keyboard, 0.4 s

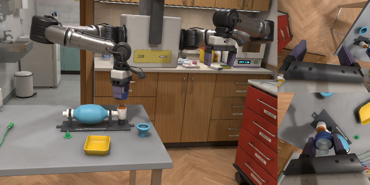R -56 323 1054, 0 100 0, -40 0 -92, 50. L 336 173 1063, 0 100 0, -97 0 -26, 94. Base. Camera 474, 2 29 96, 100 -6 0

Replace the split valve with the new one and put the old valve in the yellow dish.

R> a51 r3 s57 e16 x10
